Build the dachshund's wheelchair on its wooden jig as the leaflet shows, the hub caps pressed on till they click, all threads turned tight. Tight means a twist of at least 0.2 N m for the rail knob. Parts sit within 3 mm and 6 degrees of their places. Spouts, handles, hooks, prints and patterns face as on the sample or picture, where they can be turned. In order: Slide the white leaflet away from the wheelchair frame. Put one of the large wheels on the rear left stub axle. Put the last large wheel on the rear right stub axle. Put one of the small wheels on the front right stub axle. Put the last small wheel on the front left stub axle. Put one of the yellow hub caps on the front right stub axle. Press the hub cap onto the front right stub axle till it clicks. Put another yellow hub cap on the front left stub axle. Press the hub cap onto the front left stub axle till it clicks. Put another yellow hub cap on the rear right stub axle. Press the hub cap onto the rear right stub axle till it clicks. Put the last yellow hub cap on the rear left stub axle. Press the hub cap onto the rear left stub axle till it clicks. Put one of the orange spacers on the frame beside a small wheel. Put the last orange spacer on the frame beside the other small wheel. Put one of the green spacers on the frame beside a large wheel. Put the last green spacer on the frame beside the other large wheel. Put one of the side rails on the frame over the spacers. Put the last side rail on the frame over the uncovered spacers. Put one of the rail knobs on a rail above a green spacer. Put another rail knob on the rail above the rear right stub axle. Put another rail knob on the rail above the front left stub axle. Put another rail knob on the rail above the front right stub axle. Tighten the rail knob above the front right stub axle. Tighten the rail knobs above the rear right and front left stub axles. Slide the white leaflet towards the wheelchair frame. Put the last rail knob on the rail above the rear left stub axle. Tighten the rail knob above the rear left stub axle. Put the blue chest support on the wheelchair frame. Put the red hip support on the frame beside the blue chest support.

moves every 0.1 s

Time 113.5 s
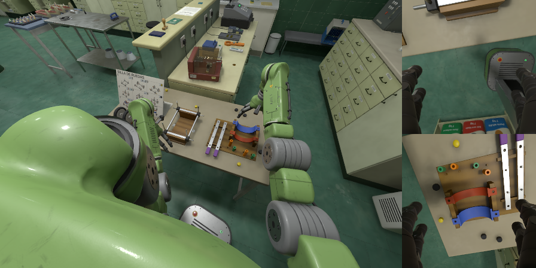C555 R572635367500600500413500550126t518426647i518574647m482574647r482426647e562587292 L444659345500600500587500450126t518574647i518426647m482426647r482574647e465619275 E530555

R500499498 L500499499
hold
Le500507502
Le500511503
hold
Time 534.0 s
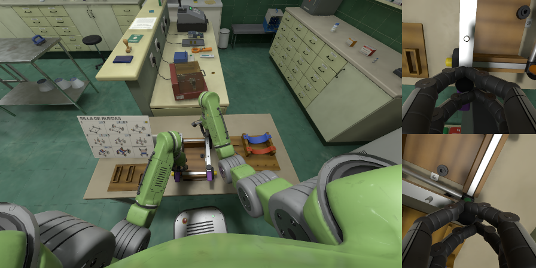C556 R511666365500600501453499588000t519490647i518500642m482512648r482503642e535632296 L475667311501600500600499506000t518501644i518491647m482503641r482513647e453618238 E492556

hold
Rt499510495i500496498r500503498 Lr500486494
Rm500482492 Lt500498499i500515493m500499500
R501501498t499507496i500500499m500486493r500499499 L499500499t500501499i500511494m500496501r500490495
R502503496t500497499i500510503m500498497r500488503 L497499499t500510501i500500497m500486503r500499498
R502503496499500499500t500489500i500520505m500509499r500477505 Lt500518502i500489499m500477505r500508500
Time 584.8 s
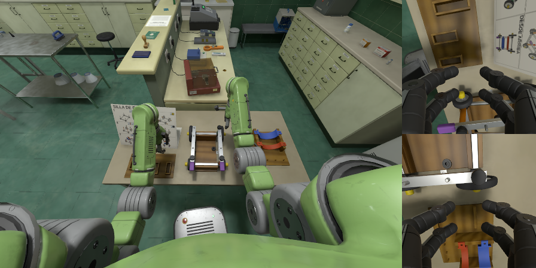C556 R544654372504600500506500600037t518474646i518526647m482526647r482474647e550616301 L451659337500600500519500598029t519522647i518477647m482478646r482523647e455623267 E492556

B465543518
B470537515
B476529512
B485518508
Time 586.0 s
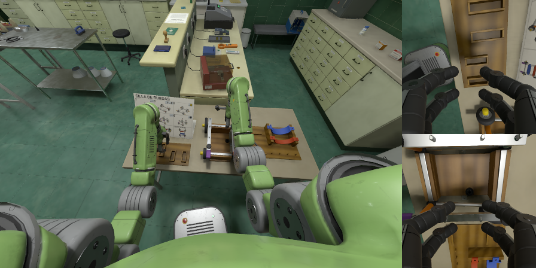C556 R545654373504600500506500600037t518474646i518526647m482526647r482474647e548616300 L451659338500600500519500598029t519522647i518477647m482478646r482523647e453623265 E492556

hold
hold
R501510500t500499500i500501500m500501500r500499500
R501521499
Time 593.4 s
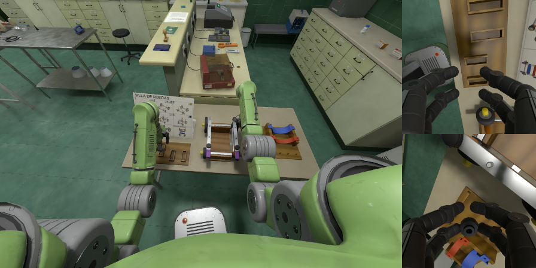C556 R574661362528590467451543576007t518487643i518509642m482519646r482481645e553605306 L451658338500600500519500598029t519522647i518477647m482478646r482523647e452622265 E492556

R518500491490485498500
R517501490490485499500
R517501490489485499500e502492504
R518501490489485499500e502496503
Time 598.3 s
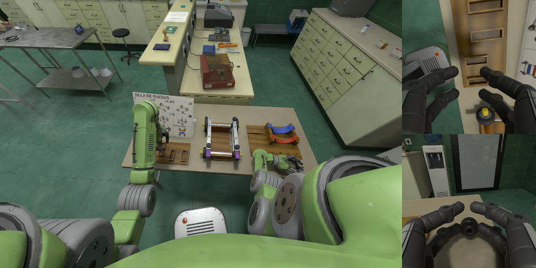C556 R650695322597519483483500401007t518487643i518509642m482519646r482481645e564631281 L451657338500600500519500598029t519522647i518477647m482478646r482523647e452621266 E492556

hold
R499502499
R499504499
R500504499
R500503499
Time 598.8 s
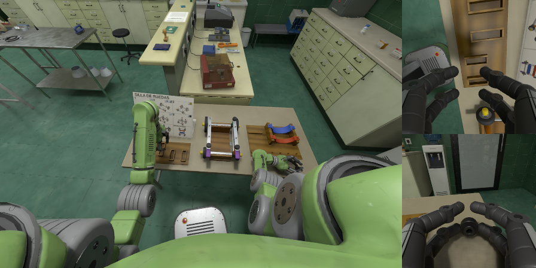C556 R650696322597519483483500401007t518487643i518509642m482519646r482481645e565632282 L451657338500600500519500598029t519522647i518477647m482478646r482523647e452621266 E492556

hold
R499500499i500501501r500511497
Rt500496501i500505502m500493498r500507498
Rt500489502i500513503m500503500r500498500
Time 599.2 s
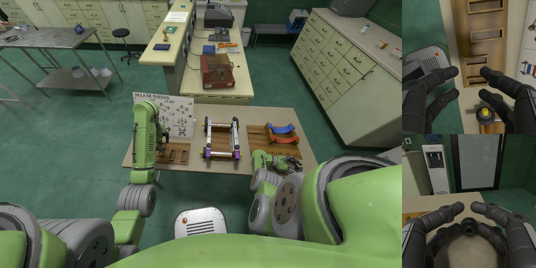C556 R650697322597519483483500401009t518486644i518511643m482519646r482480646e565632282 L451657338500600500519500598029t519522647i518477647m482478646r482523647e452621266 E492556

Rt500486503i500518504m500509501r500492501
Rt500489502m500510501r500491501
hold
Rm500503500
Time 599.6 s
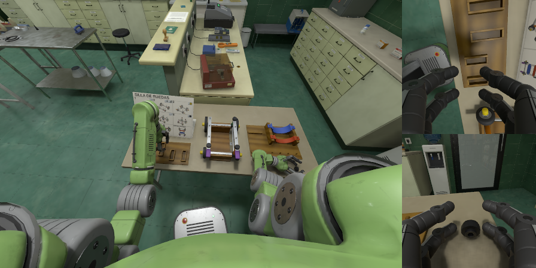C556 R650697322597519483483500401039t518472646i518527647m482528647r482472647e565632282 L451657338500600500519500598029t519522647i518477647m482478646r482523647e452621266 E492556

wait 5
R499499499
hold
hold
R502498498501500507500
R505497498502500515500
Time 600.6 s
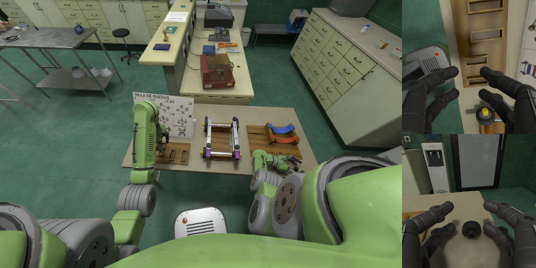C556 R651697322596523483483500401041t518472646i518528647m482529647r482471647e565631280 L451657338500600500519500598029t519522647i518477647m482478646r482523647e452621265 E492556

R505496498503500517500
R504496498503500517500
R504497498503500518500
R504497499504500518500
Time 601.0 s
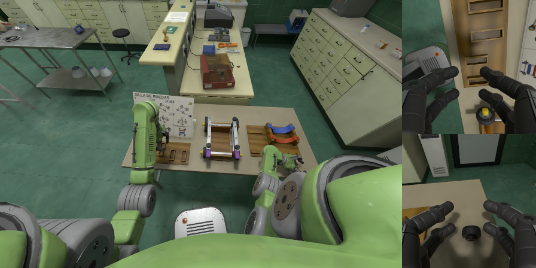C556 R653697322586548485483499401041t518472646i518528647m482529647r482471647e565626275 L451657338500600500519500598029t519522647i518477647m482478646r482523647e452621266 E492556

R503498499504500518500
R503498498503500518500
R503498498503500517500
R503498498503500517500
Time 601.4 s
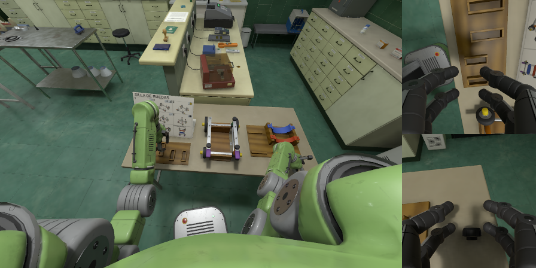C556 R654697322570570488483500401041t518472646i518528647m482529647r482471647e567620274 L451657338500600500519500598029t519522647i518477647m482478646r482523647e452621266 E492556

R503498498503500518500
R503499499504501518500
R503499499504501518500
R503499498503500518500
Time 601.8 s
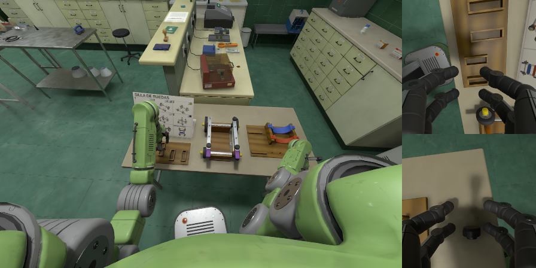C556 R655697322549587491483500402041t518472646i518528647m482529647r482471647e574614276 L451657338500600500519500598029t519522647i518477647m482478646r482523647e452621266 E492556

R504499499503500518500
R503500499503500518500
R503500498503500517500
R502500498504500517500
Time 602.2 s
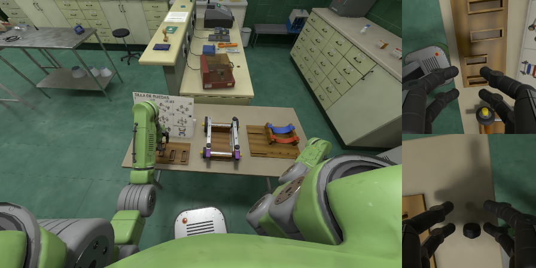C556 R655698321524597495483499401041t518472646i518528647m482529647r482471647e584609279 L451657338500600500519500598029t519522647i518477647m482478646r482523647e452621266 E492556

R502499498504500518500
R502500498503500518500
R503500499503500518500
R502500499503500516500
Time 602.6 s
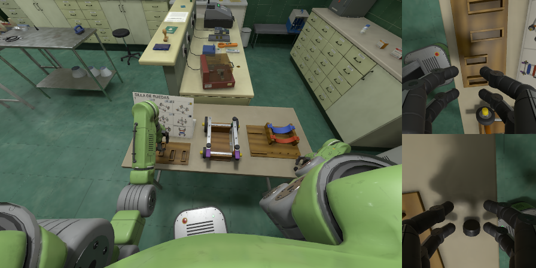C556 R656699322497600500483499401041t518472646i518528647m482529647r482471647e598606283 L451657338500600500519500598029t519522647i518477647m482478646r482523647e452621266 E492556

R501499498502500510500
R499499498
hold
hold
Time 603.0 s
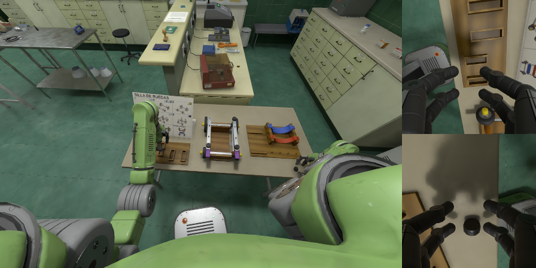C556 R656699321488599502483499401041t518472646i518528647m482529647r482471647e603604284 L451657338500600500519500598029t519522647i518477647m482478646r482523647e452621265 E492556

hold
hold
R496501498501501500500e495507497
R493503496501503500500e491512494
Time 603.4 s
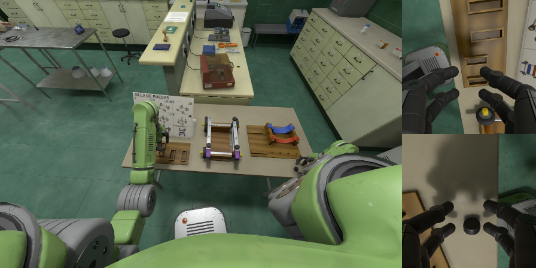C556 R655699321488599502482500402041t518471646i518528647m482529647r482471647e602606283 L451657338500600500519500598029t519522647i518477647m482478646r482523647e452621266 E492556

R494505496e493510496
R498504498e498507499
R499502499
hold
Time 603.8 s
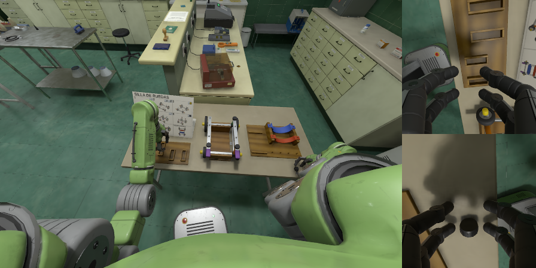C556 R654700321488599503480500402041t518471646i518528647m482529647r482471647e600608282 L451656338500600500519500598029t519522647i518477647m482478646r482523647e452620266 E492556

hold
Rt500505500i500494500m500495500r500506500
Rt500511500i500488500m500489500r500511500
Rt500512500i500488500m500488500r500512500
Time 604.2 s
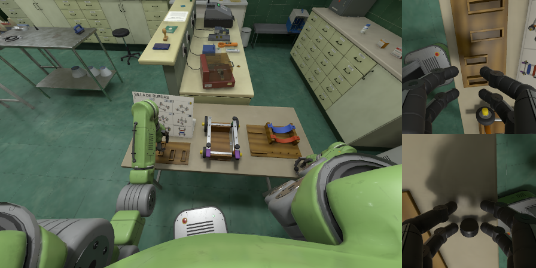C556 R654700321488599503480500402027t518479646i518522647m482523647r482478647e600608282 L451656338500600500519500598029t519522647i518477647m482478646r482523647e452620266 E492556

R499500499t500503500i500495499m500495499r500505499
Rt500505498i500490497m500491497r500510497
Rt500507497i500487495m500487495r500514495
hold
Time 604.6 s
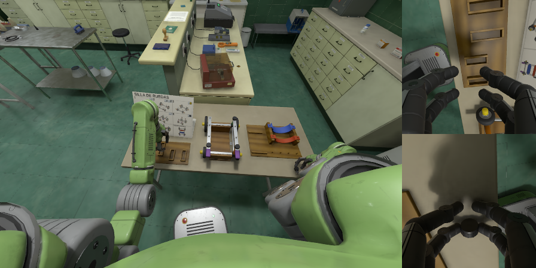C556 R654700321488599503480500402006t518487644i518509644m482519646r482482646e600608282 L451656338500600500519500598029t519522647i518477647m482478646r482523647e452620266 E492556

Rm500487496
Ri500498499
hold
hold
Ri500501500
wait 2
R499497499500500499500
R498495499499500497500
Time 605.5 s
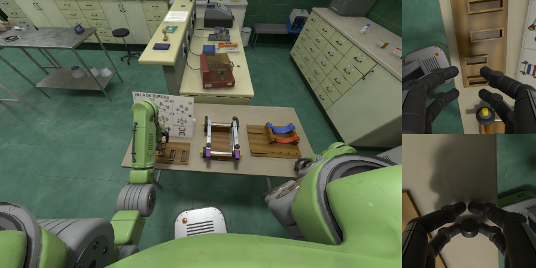C556 R654700321489599503480500402001t518489643i518506642m482519646r482482646e600608282 L451656338500600500519500598029t519522647i518477647m482478646r482523647e452620266 E492556

R497494499498500491500
R496494499497500486500
R496494499497499484500
R496495500497499483500
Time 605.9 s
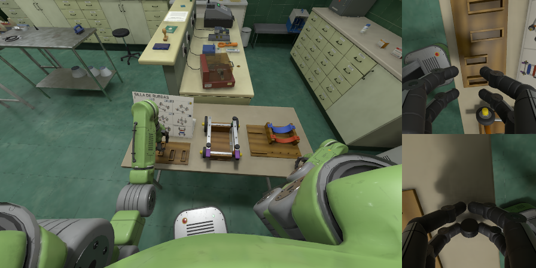C556 R653698321507600499481500402001t518489643i518506642m482519646r482482646e589612279 L451656338500600500519500598029t519522647i518477647m482478646r482523647e452620266 E492556

R497496500497500483500
R497496500497500483500
R496497500496500483500
R496498500496500483500
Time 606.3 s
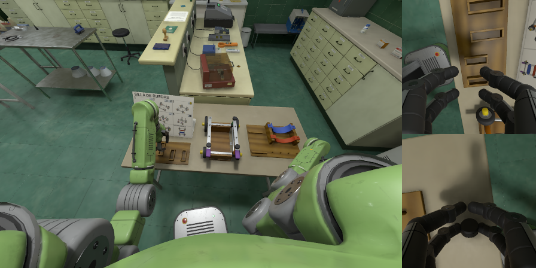C556 R653696321532595494481500402001t518489643i518506642m482519646r482482646e577617275 L451656338500600500519500598029t519522647i518477647m482478646r482523647e452620266 E492556

R496497500497500483500
R495498499497499484500
R495498499497499484500
R496498500497500483500
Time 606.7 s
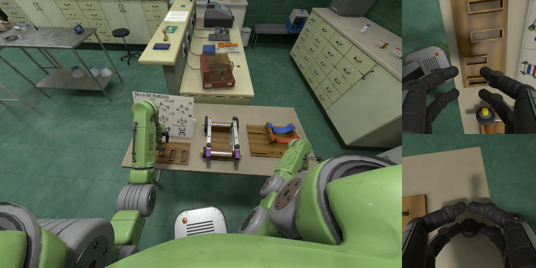C556 R652695321554583490482500402001t518489643i518506642m482519646r482482646e569621272 L451656338500600500519500598029t519522647i518477647m482478646r482523647e452620266 E492556

R496499500497500483500
R496500500497500483500
R496500500496500483500
R496500499496500483500
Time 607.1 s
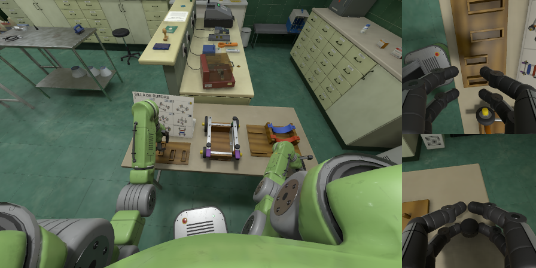C556 R651695321574566486482500402001t518489643i518506642m482519646r482482646e564626271 L451656338500600500519500598029t519522647i518477647m482478646r482523647e452620266 E492556

R496500499497499483500
R496501500497499483500
R496501500497500483500
R496501499497500483500
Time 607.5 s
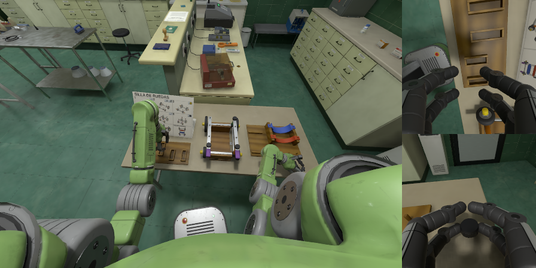C556 R650695322588544484482500402001t518489643i518506642m482519646r482482646e562631272 L451656338500600500519500598029t519522647i518477647m482478646r482523647e452620266 E492556

R496503499497499483500
R496503500497499484500
R497501500499500490500
R499499499500500497500
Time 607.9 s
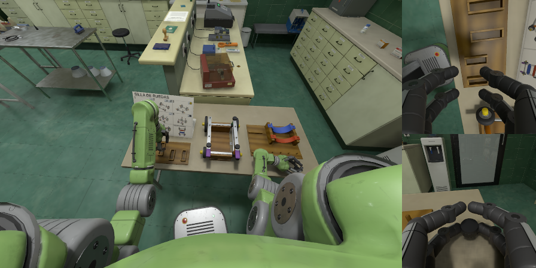C556 R649695322596524484483500401001t518489643i518506642m482519646r482482646e562634276 L451656338500600500519500598029t519522647i518477647m482478646r482523647e452620266 E492556

hold
hold
hold
hold
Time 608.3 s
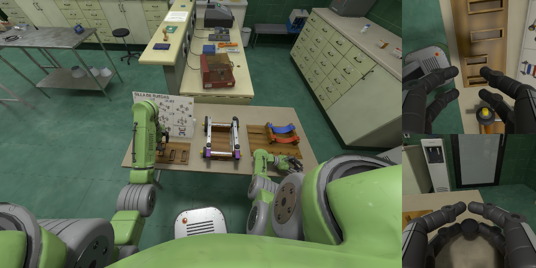C556 R649695322596524484483500401001t518489643i518506642m482519646r482482646e562634276 L451656338500600500519500598029t519522647i518477647m482478646r482523647e452620266 E492556

R500502500
R500504500
R499503499
R499502499
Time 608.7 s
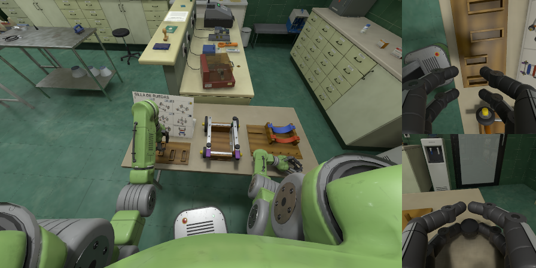C556 R649696322596524484483500401001t518489643i518506642m482519646r482482646e563634276 L451656338500600500519500598029t519522647i518477647m482478646r482523647e452620266 E492556

hold
Rm500488496
Rt500496501i500505502m500493497r500507497
Rt500488503i500515504m500502500r500497500
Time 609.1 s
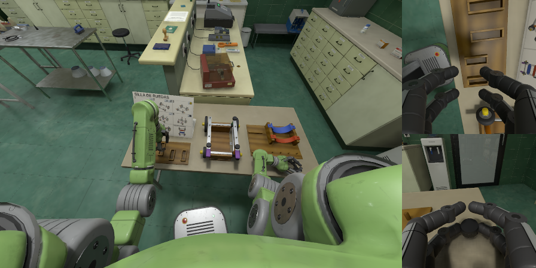C556 R649697322596524484483500401006t518487644i518509643m482519646r482481646e563634277 L451656338500600500519500598029t519522647i518477647m482478646r482523647e452620266 E492556

Rt500483503i500521504m500509500r500490500
Rt500486502i500518503m500510501r500490501
Rr500492500
hold
